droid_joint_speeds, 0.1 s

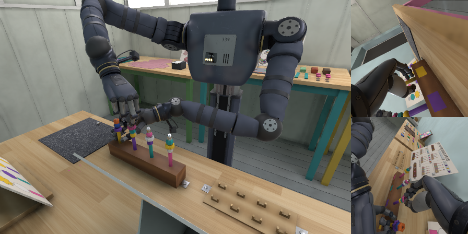R joints 123 46 -135 108 -51 29 144, 513 -142 150, 4 3 -100, 37 93 5, 6, tips 15 36 124, 24 54 126, 6 59 126, -10 42 59, -21 41 53. L joints 38 2 -77 96 -22 -43 -20, 502 -210 65, 96 -12 -26, 12 99 0, 20, tips 15 -29 124, 24 -63 125, 6 -64 125, -10 -40 66, -21 -39 59. Torso joints 709. Base. Camera 885 204 407, -79 -41 -46, -45 89 -3

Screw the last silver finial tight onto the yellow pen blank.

[-0.19, 0.10, 0.42, -0.21, 0.26, 0.54, -0.60, 0.87, -0.001, -0.010, -0.001, -0.001, 0.021, -0.001, 0.000, 0.015, 0.001, 0.000, 0.000, 0.000, 0.000, 0.000, 0.000, 0.00, 0.00, 0.00, 0.00, 0.00, 0.00, 0.00, 0.87, 0.000, -0.010, 0.000, 0.000, 0.012, 0.000, 0.000, 0.012, 0.000, 0.000, 0.000, 0.000, 0.000, 0.000, 0.000, 0.000, 0.000, 0.000, 0.00]
